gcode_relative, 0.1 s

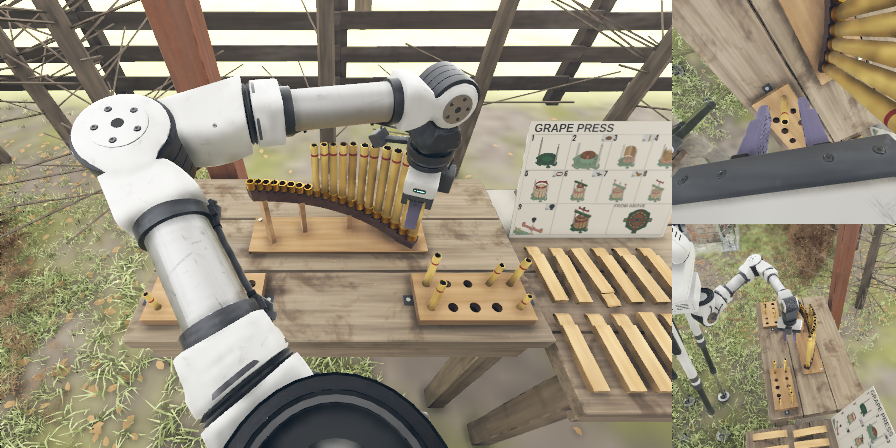R 637 -141 213, 1 0 -100, 94 -33 1, 33. Base. Head 0 49. Camera 248 0 630, 66 0 -75, 0 -100 0

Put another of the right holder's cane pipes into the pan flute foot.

G91 G1 X-5.3 Y-9.7 Z-8.7 A0.0 B0.4 C-1.7 S33.3
